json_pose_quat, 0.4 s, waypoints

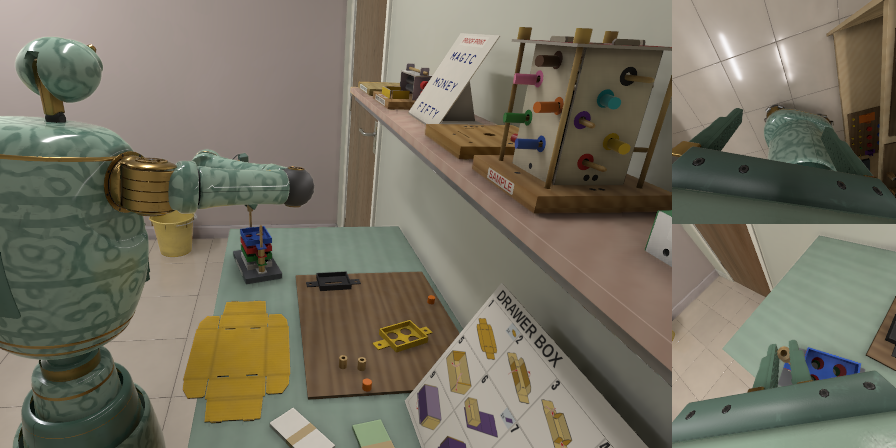R 516 -183 980, 69 -18 -70, -26 -97 0, 15. L 371 179 725, 0 0 -100, 0 -100 0, 110. Base. Camera -586 -897 1482, 85 34 -40, 38 -92 4
{"right": {"position": [0.516, -0.183, 0.980], "rotation": [0.050, 0.916, -0.119, 0.381], "gripper": 0.015}, "left": {"position": [0.371, 0.179, 0.725], "rotation": [0.000, -1.000, 0.000, 0.000], "gripper": 0.110}, "base": [0.000, 0.000, 0.000]}

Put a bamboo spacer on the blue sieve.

{"right": {"position": [0.516, -0.183, 0.964], "gripper": 0.000}}
